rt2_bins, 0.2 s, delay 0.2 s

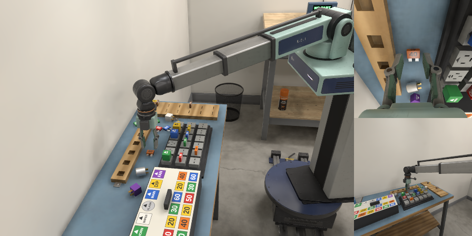R 830 310 861, 2 9 -100, -98 19 0, 38. Base. Camera 709 1254 1588, 0 -84 -54, -100 3 -6

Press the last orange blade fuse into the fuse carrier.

0 128 128 124 128 128 128 154 128 128 128
